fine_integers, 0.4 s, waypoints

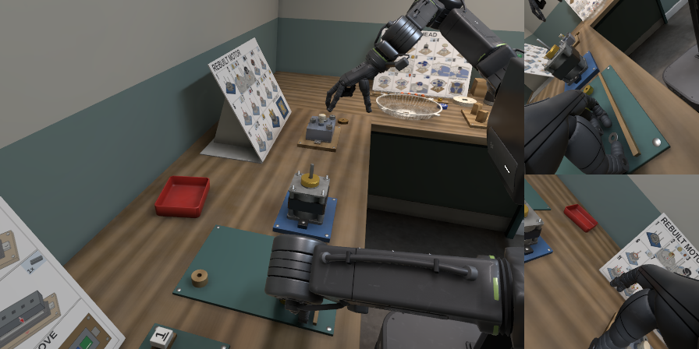R 452 -117 173, 0 0 -100, 98 18 0, 81, tips 13 -11 103, 20 88 105, 6 90 105, -8 34 56, -18 33 50. L 464 384 4, 0 0 -100, -4 100 0, 12, tips 14 -22 91, 14 -57 92, 6 -37 62, -8 -34 56, -18 -33 50. Base. Camera 438 774 482, 23 -83 -51, -96 -27 2
45226,-11740,17269,-20126,-24102,33,8060,1267,-1058,10322,2030,8804,10469,560,9001,10520,-841,3394,5567,-1791,3253,4984,46417,38362,430,-684,31406,39,1237,1444,-2192,9071,1438,-5669,9158,559,-3709,6179,-814,-3400,5568,-1834,-3318,5016,0,0,0

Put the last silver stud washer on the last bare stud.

45225,-11736,17268,-20123,-24099,17,8060,1271,-1058,10323,2046,8922,10424,565,8999,10520,-843,3398,5582,-1762,3259,4919,46426,38346,153,-688,31397,45,614,1443,-2691,9060,1446,-5239,9207,560,-3710,6190,-814,-3364,5549,-1810,-3313,4937,-5,0,2
